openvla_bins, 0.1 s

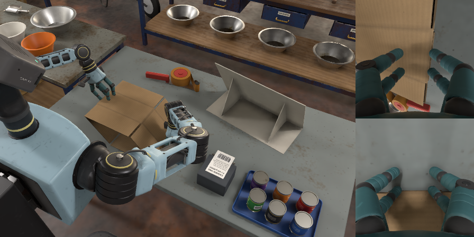R -7 118 1318, 3 69 73, -51 64 -58, 45, tips 19 -31 131, 19 31 131, -19 31 131, -19 -32 131. L -320 -105 1346, 38 77 51, -77 -4 63, 39, tips 18 30 131, 19 -26 131, -19 -26 131, -19 31 131. Base. Camera 1839, -1 -68 -73

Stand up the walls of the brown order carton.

128 127 127 130 127 129 104 128 128 128 128 128 128 128 128 128 128 128 128 134 128 123 128 128 128 82 128 128 128 128 128 128 128 128 128 128 128 128 128 128 128
